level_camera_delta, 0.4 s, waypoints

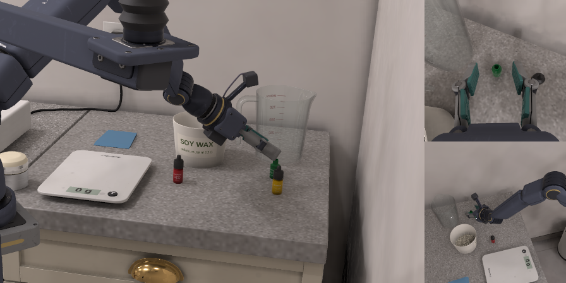R 133 497 1316, 78 57 27, 33 0 -95, 52. Camera 566, 2 35 94, 100 -5 0

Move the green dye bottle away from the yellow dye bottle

R514527504500499500500
